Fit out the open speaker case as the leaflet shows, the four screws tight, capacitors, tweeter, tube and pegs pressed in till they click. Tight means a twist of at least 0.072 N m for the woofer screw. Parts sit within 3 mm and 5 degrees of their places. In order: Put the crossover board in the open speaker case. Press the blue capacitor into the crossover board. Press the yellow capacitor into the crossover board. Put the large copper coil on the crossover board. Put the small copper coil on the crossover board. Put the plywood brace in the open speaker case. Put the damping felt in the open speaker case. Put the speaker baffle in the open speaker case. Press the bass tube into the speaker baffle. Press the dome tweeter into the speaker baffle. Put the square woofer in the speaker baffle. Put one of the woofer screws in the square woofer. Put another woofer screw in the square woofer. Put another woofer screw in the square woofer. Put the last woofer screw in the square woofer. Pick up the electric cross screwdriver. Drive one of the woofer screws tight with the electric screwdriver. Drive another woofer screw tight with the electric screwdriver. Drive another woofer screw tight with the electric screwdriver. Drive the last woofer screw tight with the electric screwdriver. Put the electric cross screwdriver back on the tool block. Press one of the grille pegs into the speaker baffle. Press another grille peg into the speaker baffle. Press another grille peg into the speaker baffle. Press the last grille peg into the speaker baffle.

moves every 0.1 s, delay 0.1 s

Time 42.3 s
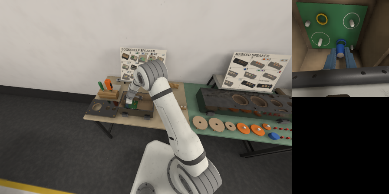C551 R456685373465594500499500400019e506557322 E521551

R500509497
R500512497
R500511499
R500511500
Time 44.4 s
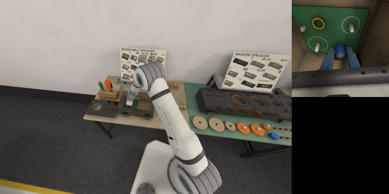C551 R456690373465594500499500400031e505560324 E521551

hold
R500490500
R500480500500501500500
R500473501500505500500
R500474502500510500500
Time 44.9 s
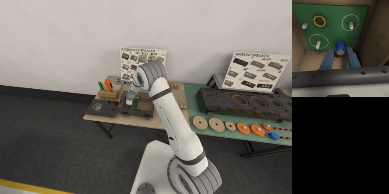C551 R456685373465594501498500400031e506555321 E521551

R501477506500515500500
R502479509500518500500
R503481513500520500500
R504483516500520500500
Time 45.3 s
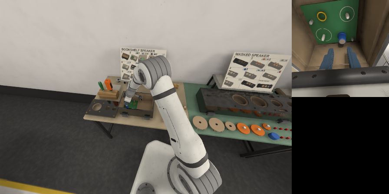C551 R457676375466594508477500403031e508549317 E521551

R506484520500520500500
R507485524500520500500
R507486529500520500500
R508488532500520500500
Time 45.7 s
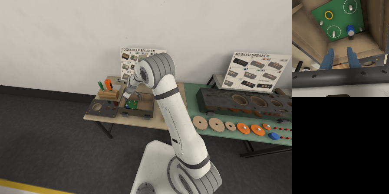C551 R459669384469594517451500413031e510548317 E521551

R510490535500520500500
R511491537500520500500
R511493537500520500500
R510496535500520500500
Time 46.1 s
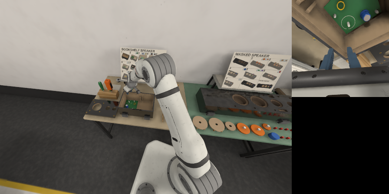C551 R463665398475594525429500430031e511551320 E520551

R509498532500521500500
R509501529500521500500
R508504526501520500500
R507506524501520500500
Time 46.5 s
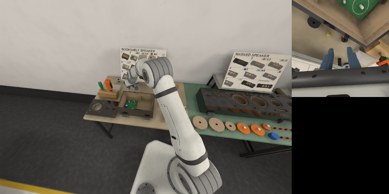C551 R467665411483594530412500453031e510557325 E521551

R506509521500520500500
R505511518500520500500
R505515514500520500500
R504517511501520500500
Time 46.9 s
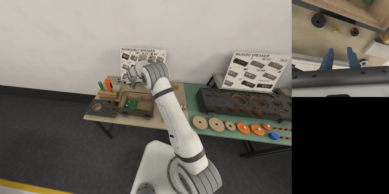C551 R469669419493594534402500479031e508565329 E521551

R504519509501521500500
R503522506500520500500
R503523503500516500500
R502521502500511500500
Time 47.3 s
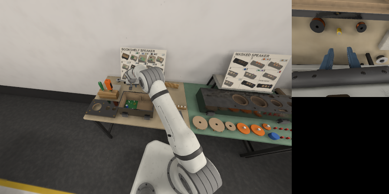C551 R471677422503594535400500506031e505573332 E521551

R501513501501506501500
hold
R500500499500500500500
hold
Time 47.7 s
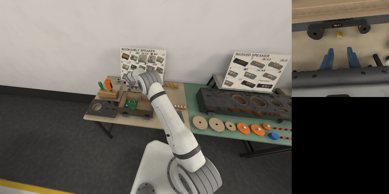C551 R471682423504593535401500514031e504576332 E521551

hold
hold
R500509501
R499520502
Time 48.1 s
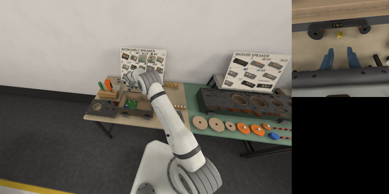C551 R471683423505594535401500514031e504577333 E521551

R499531502
R500533501
R500529499
R500520500
